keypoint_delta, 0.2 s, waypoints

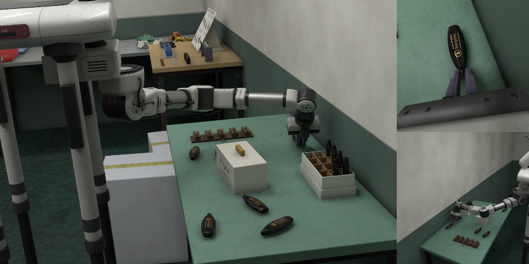R 340 688 1806, 0 87 50, 100 -1 0, 12. Base. Camera 708, -2 33 95, 100 6 0

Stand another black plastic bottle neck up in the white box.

R497475495513499501489501498 B500500500
